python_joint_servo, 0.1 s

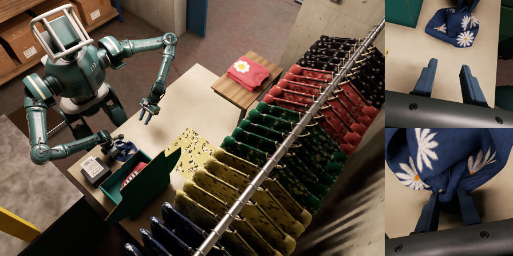R joints 72 31 -104 110 66 -73 -12, 363 -89 14, 2 1 -100, 99 11 2, 28. L joints 91 69 -110 124 105 -41 -41, 367 149 151, 7 -63 -77, -99 -11 0, 35. Torso joints 425. Base. Camera 1202 -282 1501, -38 38 -84, 67 74 3
right.servo_j([1.265, 0.545, -1.823, 1.920, 1.149, -1.280, -0.206])
right.gripper.move(0.028)
left.servo_j([1.586, 1.200, -1.913, 2.170, 1.840, -0.716, -0.718])
left.gripper.move(0.035)
torso.move(0.425)
base.move(0.000, 0.000, 0.000)

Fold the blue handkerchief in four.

right.servo_j([1.262, 0.541, -1.822, 1.903, 1.156, -1.275, -0.219])
right.gripper.move(0.025)
left.servo_j([1.587, 1.199, -1.912, 2.169, 1.841, -0.717, -0.719])
